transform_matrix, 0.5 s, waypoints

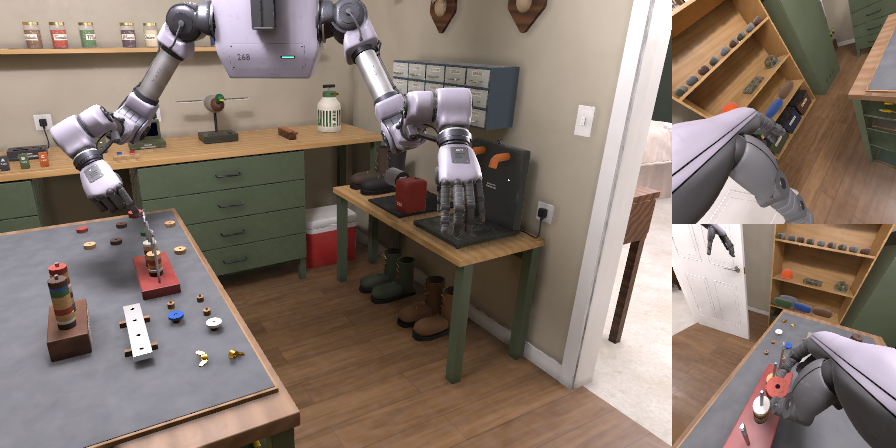R 407 -287 189, -25 34 -90, 86 51 -5, 13, tips 14 27 124, 22 66 125, 5 45 63, -12 43 55, -28 40 51. L 592 425 254, 0 0 -100, -100 0 0, 96, tips 15 12 123, 26 -105 124, 5 -106 125, -16 -106 122, -40 -102 103. Base. Camera 1496 253 584, -93 -4 -36, -5 100 0
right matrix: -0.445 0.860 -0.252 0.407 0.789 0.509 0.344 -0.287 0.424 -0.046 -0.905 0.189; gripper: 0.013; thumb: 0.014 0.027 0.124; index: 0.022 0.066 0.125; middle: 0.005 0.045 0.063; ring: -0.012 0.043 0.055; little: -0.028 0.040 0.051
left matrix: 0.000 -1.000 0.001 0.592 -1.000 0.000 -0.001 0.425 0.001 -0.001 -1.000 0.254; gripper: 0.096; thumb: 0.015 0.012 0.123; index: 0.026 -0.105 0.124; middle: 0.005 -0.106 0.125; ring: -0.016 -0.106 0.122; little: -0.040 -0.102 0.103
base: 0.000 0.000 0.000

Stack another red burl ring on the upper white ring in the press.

right matrix: -0.446 0.859 -0.252 0.394 0.788 0.510 0.344 -0.271 0.424 -0.046 -0.905 0.183; gripper: 0.000; thumb: 0.017 0.038 0.121; index: 0.021 0.055 0.122; ring: -0.012 0.043 0.056; little: -0.027 0.040 0.051
left matrix: 0.000 -1.000 0.001 0.592 -1.000 0.000 -0.002 0.425 0.002 -0.001 -1.000 0.254
